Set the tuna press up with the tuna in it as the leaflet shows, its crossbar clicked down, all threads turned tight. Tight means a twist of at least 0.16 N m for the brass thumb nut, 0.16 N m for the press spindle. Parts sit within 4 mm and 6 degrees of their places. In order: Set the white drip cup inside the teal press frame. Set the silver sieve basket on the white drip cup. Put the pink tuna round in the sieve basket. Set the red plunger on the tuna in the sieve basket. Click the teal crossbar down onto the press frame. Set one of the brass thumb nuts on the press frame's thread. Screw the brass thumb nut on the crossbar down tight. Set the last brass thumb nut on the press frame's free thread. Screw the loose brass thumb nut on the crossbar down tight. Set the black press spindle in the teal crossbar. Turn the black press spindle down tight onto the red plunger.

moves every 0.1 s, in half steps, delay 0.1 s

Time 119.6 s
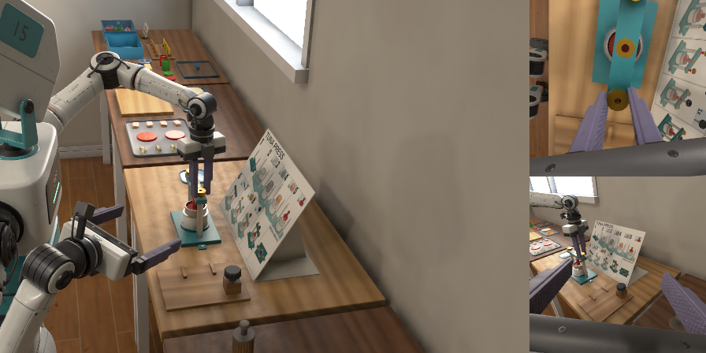C527 R454669513544523587585520452128e392718436 L468728653500600500593500538029e400650682

L500504500500612500500
L500504500500612500500
L500504500500612500500e500510504
L500504500500612500500
L500504500500612500500
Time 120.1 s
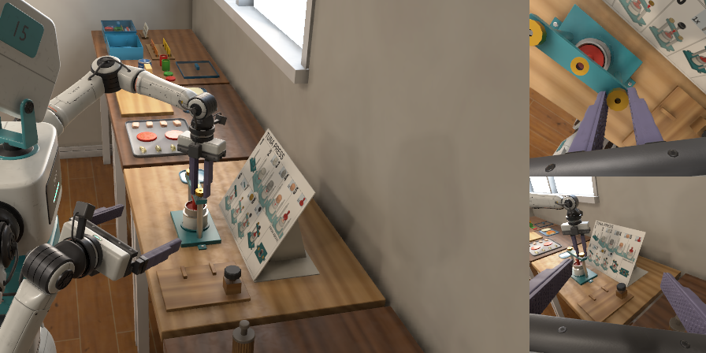C527 R454669513544523587585520452128e392718437 L468728653500600500579500439029e400654684

L500504500500612500500
L500504500500612500500e499508503
L500504500500612500500
L500504500500612500500
L500504500500612500500e501506502
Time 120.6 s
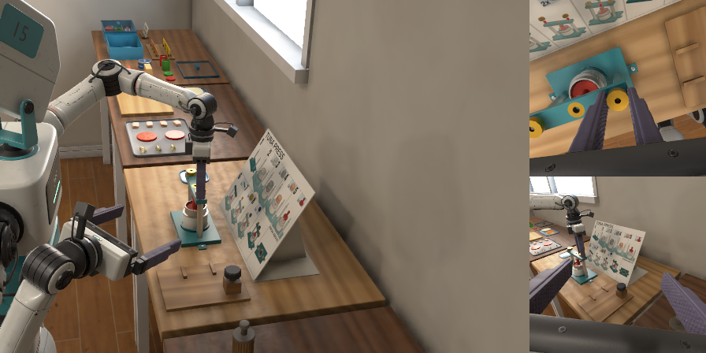C527 R454669513544523587585520452128e392718436 L468728653500600500487500401029e400657685

L500504500500614500500
L500504500500614500500
L500504500500612500500
L500504500498612501500e499506503
L500504500500612500500
